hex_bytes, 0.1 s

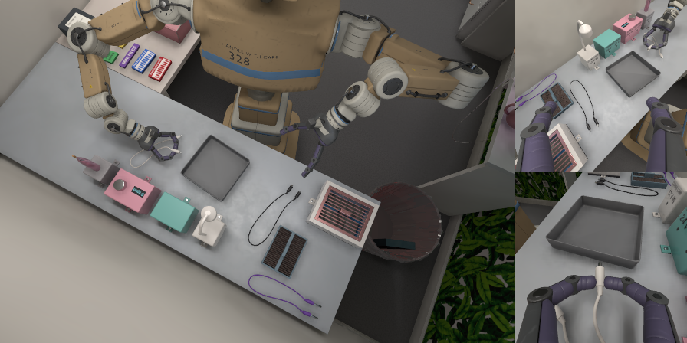R -297 1033 350, 72 65 -25, -33 1 -94, 7, tips 0 -14 129, 0 10 130. L 124 778 267, -60 73 -33, -39 9 92, 126, tips 0 75 146, 0 -74 147. Base. Camera 1087, 2 97 26, 100 -2 0

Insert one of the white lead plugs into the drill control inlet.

8128377E473E7FD898FFF800800800800800800800800800800800800000800800800800800800800800800
